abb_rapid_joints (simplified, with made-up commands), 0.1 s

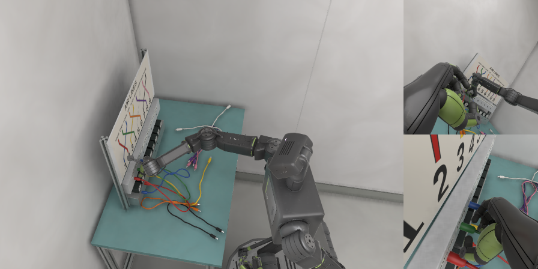R joints 84 27 -87 57 -133 95 -36, 665 -325 166, 44 -2 -90, -26 -96 -10, 16, tips 17 25 105, 17 69 107, 6 44 74, -10 41 65, -22 40 58. L joints -48 14 28 134 143 -62 -30, 210 181 249, 8 -99 9, -87 -11 -49, 17, tips 17 -25 106, 17 -69 108, 6 -44 75, -10 -40 66, -21 -39 59. Torso joints 454. Base. Camera 420 779 1746, -4 -64 -77, -100 7 -2
T_ROB_R: MoveAbsJ [83.8,27.1,-87.0,57.2,-132.8,95.1,-35.7], v10, fine, tool0;
T_ROB_R: g_MoveTo 16.3;
T_ROB_R: Set_thumb [17.4,25.2,105.5];
T_ROB_R: Set_index [17.2,69.3,107.3];
T_ROB_R: Set_middle [6.5,43.7,73.7];
T_ROB_R: Set_ring [-9.8,41.0,64.7];
T_ROB_R: Set_little [-21.8,39.6,57.7];
T_ROB_L: MoveAbsJ [-48.3,13.6,28.5,134.3,142.7,-62.1,-30.5], v10, fine, tool0;
T_ROB_L: g_MoveTo 16.8;
T_ROB_L: Set_thumb [16.7,-24.5,106.0];
T_ROB_L: Set_index [17.0,-69.0,107.8];
T_ROB_L: Set_middle [6.4,-43.8,74.5];
T_ROB_L: Set_ring [-9.8,-40.1,65.8];
T_ROB_L: Set_little [-21.4,-39.1,59.3];
Set_torso [454.4];
Set_base [0.0,0.0,0.0];

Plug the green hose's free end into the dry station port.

T_ROB_R: MoveAbsJ [83.8,27.1,-86.9,57.1,-132.4,95.0,-36.5], v10, fine, tool0;
T_ROB_R: g_MoveTo 18.0;
T_ROB_R: Set_thumb [17.8,23.6,105.6];
T_ROB_R: Set_index [17.2,69.4,107.3];
T_ROB_R: Set_middle [6.5,43.7,74.4];
T_ROB_R: Set_ring [-9.8,40.0,65.7];
T_ROB_R: Set_little [-21.8,39.5,59.3];
T_ROB_L: g_MoveTo 17.0;
T_ROB_L: Set_thumb [16.6,-24.4,106.1];
T_ROB_L: Set_index [16.6,-69.0,107.8];
T_ROB_L: Set_middle [6.4,-43.9,74.8];
T_ROB_L: Set_little [-20.9,-39.0,58.7];
Set_base [0.2,0.0,0.0];
